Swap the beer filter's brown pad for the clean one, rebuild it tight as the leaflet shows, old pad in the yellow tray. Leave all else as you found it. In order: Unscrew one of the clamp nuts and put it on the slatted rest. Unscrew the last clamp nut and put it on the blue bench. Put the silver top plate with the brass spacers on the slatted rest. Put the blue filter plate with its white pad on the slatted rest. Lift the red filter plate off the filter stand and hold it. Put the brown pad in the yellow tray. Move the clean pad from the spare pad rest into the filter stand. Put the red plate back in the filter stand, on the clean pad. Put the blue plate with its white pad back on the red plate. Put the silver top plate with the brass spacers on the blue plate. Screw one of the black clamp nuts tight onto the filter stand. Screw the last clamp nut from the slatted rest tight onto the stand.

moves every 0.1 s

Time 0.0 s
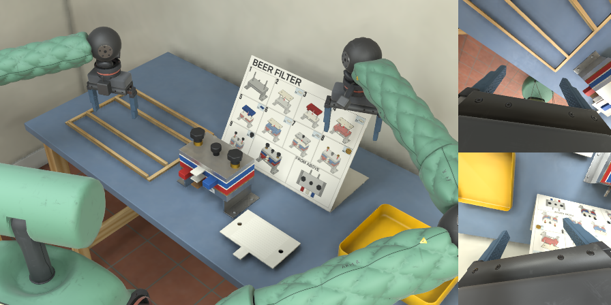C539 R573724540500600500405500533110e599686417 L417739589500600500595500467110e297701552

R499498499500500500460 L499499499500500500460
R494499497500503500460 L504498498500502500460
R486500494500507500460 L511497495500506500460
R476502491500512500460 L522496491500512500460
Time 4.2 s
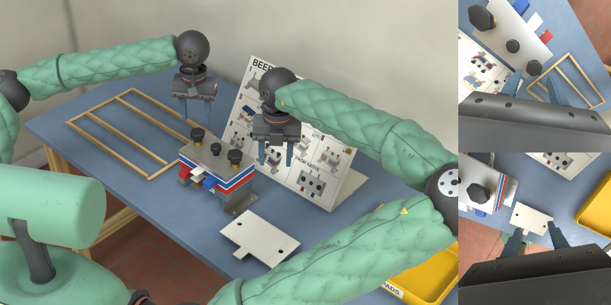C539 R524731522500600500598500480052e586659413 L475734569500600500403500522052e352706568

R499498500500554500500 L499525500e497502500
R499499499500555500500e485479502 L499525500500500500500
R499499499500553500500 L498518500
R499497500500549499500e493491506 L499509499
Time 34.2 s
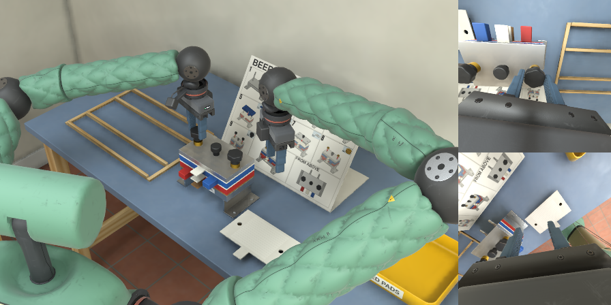C539 R524731522500600500528500404052e581651411 L475744570500600500437500578040e352713569

L499499499500448500500
L498498499500446500500e501493499
L498498499500444500500
L498498499500444500500e501491498
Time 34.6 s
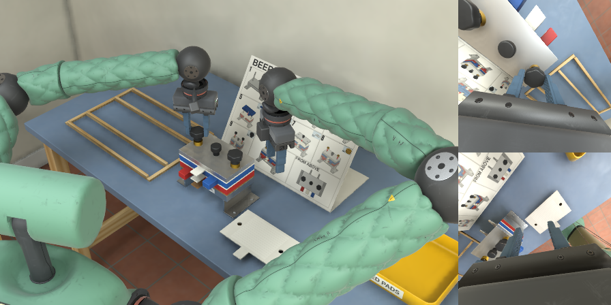C539 R525731522500600500528500404052e581651411 L475744570500600500401500510040e351709568

L498498499500444500500
L498498499500445500500
L498498499500444500500e503493499
L498498499500445500500
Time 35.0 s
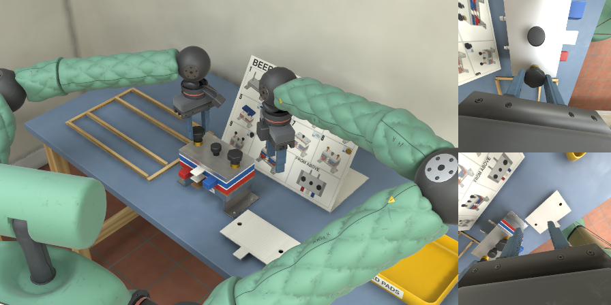C539 R525731522500600500528500404052e581651411 L475744570500600500425500434040e350705567

L498498499500445500500e502490498
L498497499500445500500
L498497499500446501500
L498497499500444500500e503490498
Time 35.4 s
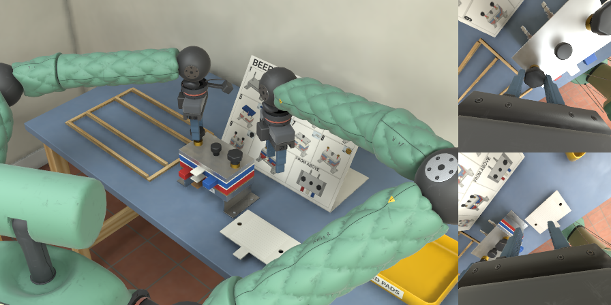C539 R525731522500600500528500404052e581651411 L475744570500600500495500400040e349700566

L498497499500444500500
L498497499500445501500e505490498
L498497499500445500500
L498497499500445500500e504488497
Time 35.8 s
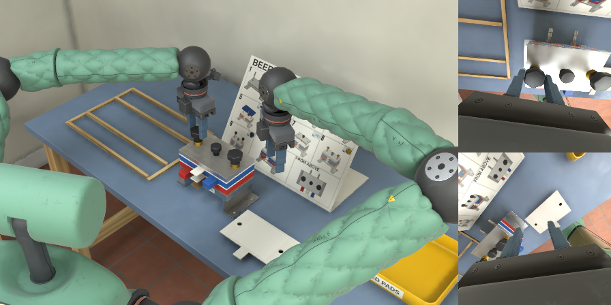C539 R524731522500600500528500404052e581651411 L475744570500600500570500428040e349695565

L498497498499445500500
L498497498500444500500e504487496
L498496498500444500500
L498496498499444500500e505487496
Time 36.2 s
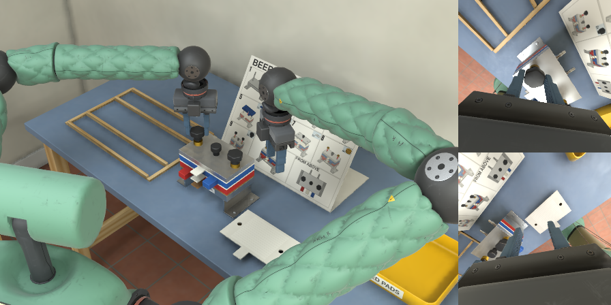C539 R525731522500600500528500404052e581651411 L475744570500600500600500492040e349688563

L498496498499446500500e505487496
L498496498500446500500e505486495
L499496498500445500500e506486495
L499496498500445500500e506486495
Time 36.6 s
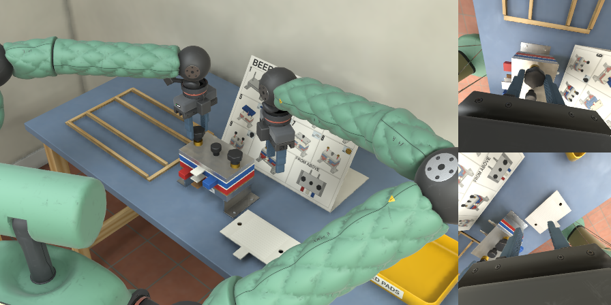C539 R525731522500600500528500404052e581651411 L475744570500600500569500573040e349681560

L499496499500462500500e506491497
L499497499500485500500
hold
hold
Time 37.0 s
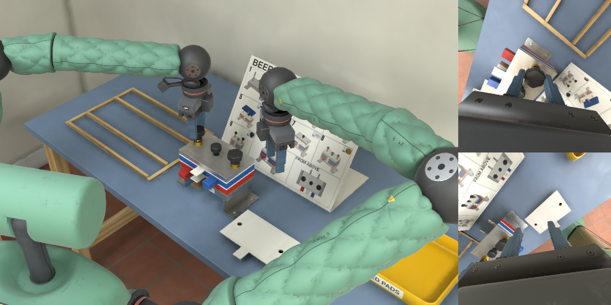C539 R525731522500600500528500404052e581651411 L475743570500600500540500592040e349677559

L499492499
R498498500 L498485500
R493499505e502506516 L495483504
R485500512e504513527 L491487509500502500500
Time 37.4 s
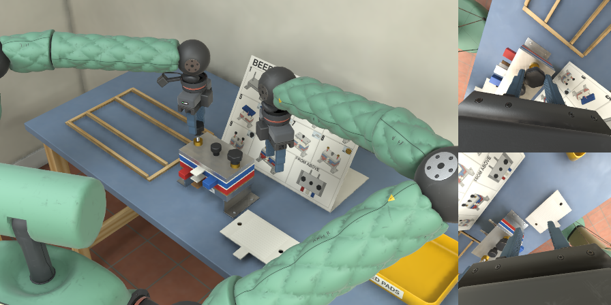C539 R524731522500600500528500404052e581652413 L475739570500600500540500592040e349676558

R475501523e504519544 L489498513500508500500
R466502532e500520556 L487511515500514500500
R460503537e489510560 L483522520500517500500
R460504537e478498556 L480529525500518500500
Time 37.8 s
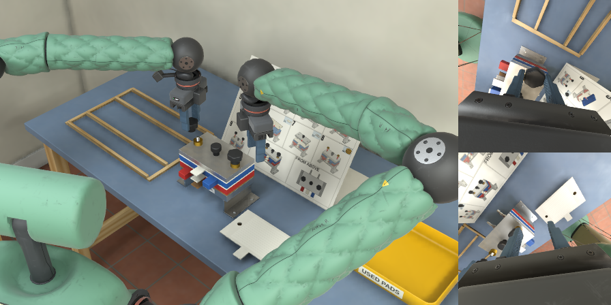C539 R511733535500600499528499404052e580657432 L470742577500600500555500583040e344680560

R465508530 L478531526500519499500
R474515522 L477531526500519499500
R488521511 L479531525500519500500e490526507
R496524502 L480532526500519500500
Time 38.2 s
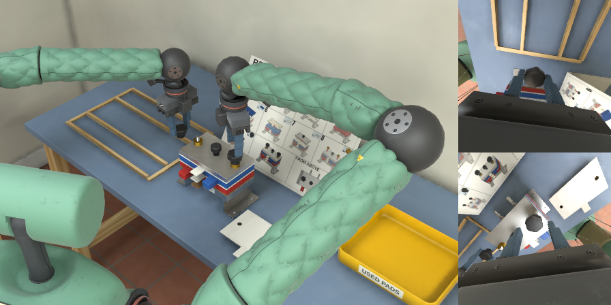C539 R500739546500600499528499404052e574656446 L461757589500600499577500564040e337691562

R500518498 L481530525501518500500
R500510499 L481528523501517500500
L484522518500515500500
R499500499 L489518513500512500500
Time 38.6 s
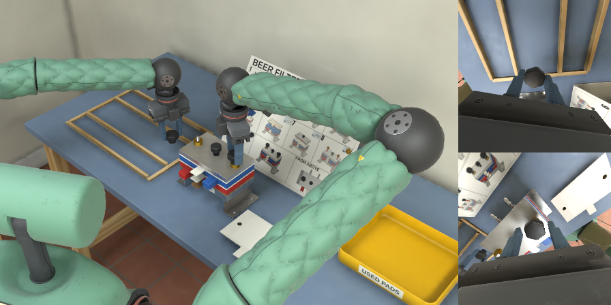C539 R500745546500600500528500404052e574658447 L453769599500600499590500543040e332700564

L493521508500507500500e503514504
L494527506
L497523503
L498515501
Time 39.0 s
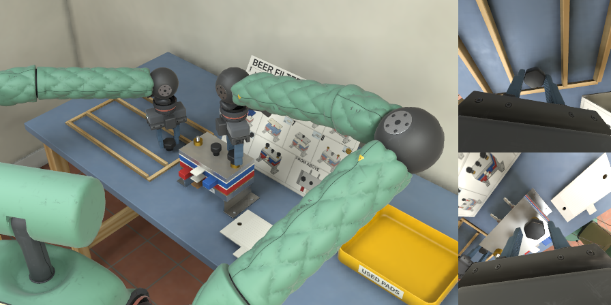C539 R500745546500600500528500404052e574658447 L451778602500600499593500538040e331705565

L500505499
L500500499
hold
hold
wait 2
